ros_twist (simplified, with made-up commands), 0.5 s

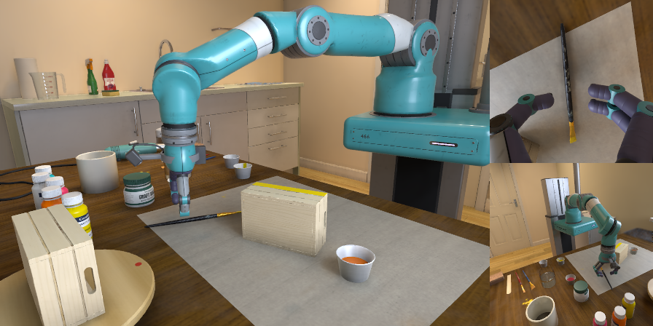R 574 -218 756, 2 -6 -100, -55 -84 4, 34, tips 0 -25 108, 10 23 109, -10 24 109. Camera 911 235 994, -72 -64 -27, -65 76 -3

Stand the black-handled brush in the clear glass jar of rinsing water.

twist: {linear: {x: 0.002, y: 0.003, z: -0.012}, angular: {x: 0.00, y: 0.00, z: 0.00}}
gripper: {position: 0.024}
thumb: {thumb_x: 0.000, thumb_y: 0.008, thumb_z: 0.001}
index: {index_x: 0.000, index_y: -0.011, index_z: 0.000}
middle: {middle_x: 0.000, middle_y: -0.010, middle_z: 0.000}
